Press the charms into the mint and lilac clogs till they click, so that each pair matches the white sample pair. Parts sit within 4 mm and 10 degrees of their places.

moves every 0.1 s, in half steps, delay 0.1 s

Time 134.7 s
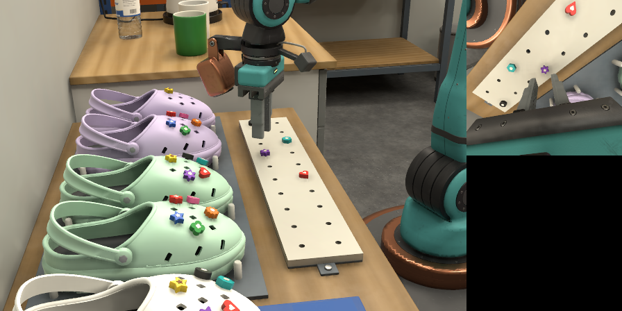C525 R511600490499600500463500407027

hold
hold
hold
R502516499
R502530499
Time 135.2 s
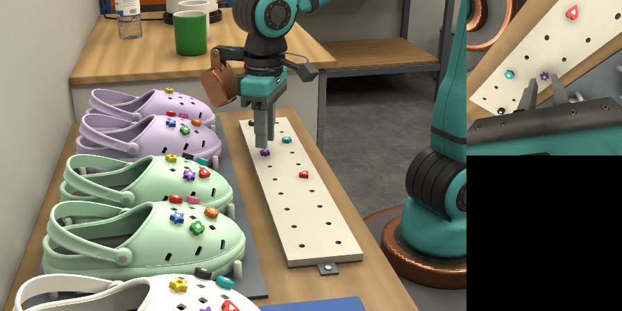C525 R512603490500600500463500407027

R502532499
R500518500
hold
hold
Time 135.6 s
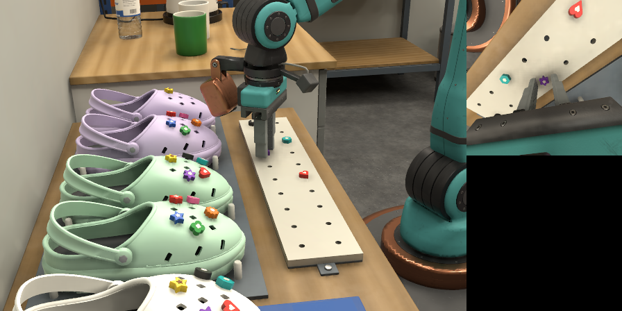C525 R512608489500600500463500407027

R503498501500500500473
hold
hold
hold
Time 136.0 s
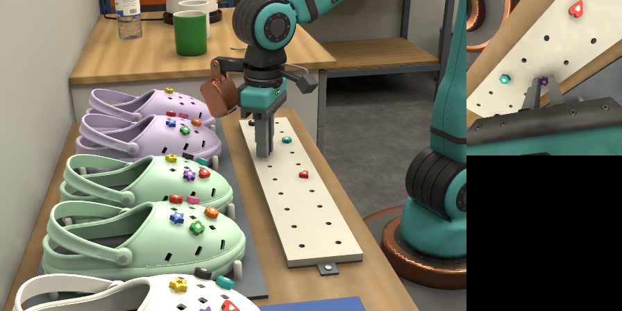C525 R512608489500600500463500407016

R501494502
R501474502501500502500
R495448504503502503500
R477416518509502512500
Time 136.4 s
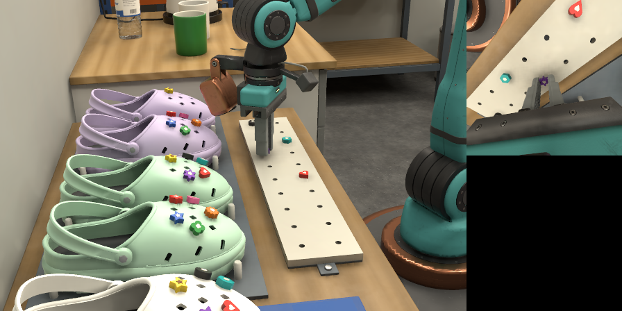C525 R512606489500600500463500407016

R453398534516504519500
R423402555522506528500
R402420568526508532500
R387446578528508536500
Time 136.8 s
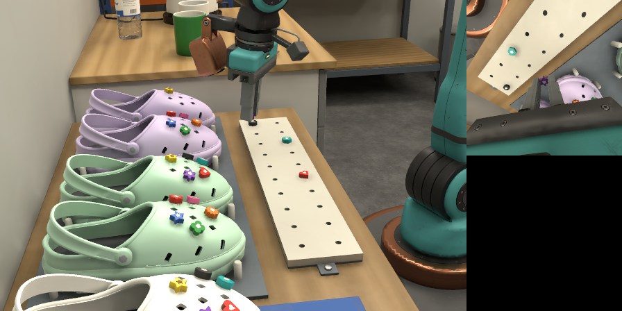C525 R503590495489599509460504408016

R383462582527506536500
R388480578524506533500
R401496572519504526500
R428512553513504518500
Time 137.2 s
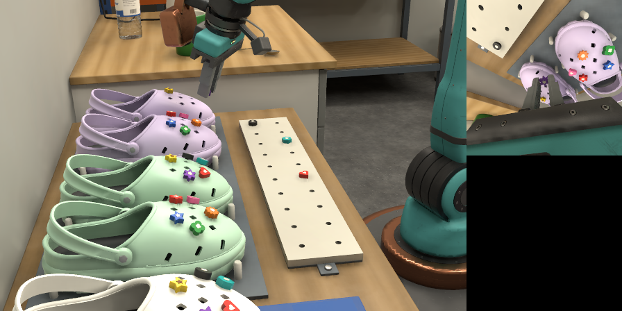C525 R483584509471593524455509411016

R455520534508502512500
R480518517
R492508506502500504500
hold
